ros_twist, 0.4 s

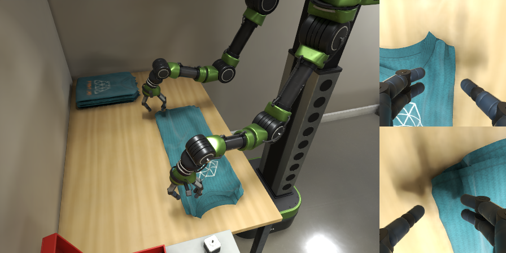R 621 -176 892, -14 -2 -99, -97 20 13, 50, tips 0 -34 146, 12 33 147, -12 33 146. L 612 388 892, -14 -2 -99, 99 -10 -13, 49, tips 0 34 146, 12 -33 147, -12 -33 147. Base. Camera 778 963 1716, -22 -74 -64, -96 28 1

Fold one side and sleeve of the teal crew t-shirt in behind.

right_twist: {linear: {x: -0.001, y: -0.001, z: -0.016}, angular: {x: 0.00, y: 0.00, z: 0.00}}
right_gripper: {position: 0.051}
right_thumb: {thumb_x: 0.000, thumb_y: 0.000, thumb_z: 0.000}
right_index: {index_x: 0.000, index_y: 0.000, index_z: 0.000}
right_middle: {middle_x: 0.000, middle_y: 0.000, middle_z: 0.000}
left_twist: {linear: {x: -0.001, y: 0.003, z: -0.020}, angular: {x: 0.00, y: 0.00, z: 0.00}}
left_gripper: {position: 0.049}
left_thumb: {thumb_x: 0.000, thumb_y: 0.000, thumb_z: 0.000}
left_index: {index_x: 0.000, index_y: 0.000, index_z: 0.000}
left_middle: {middle_x: 0.000, middle_y: 0.000, middle_z: 0.000}
cmd_vel: {linear: {x: 0.000, y: 0.000}, angular: {z: 0.000}}
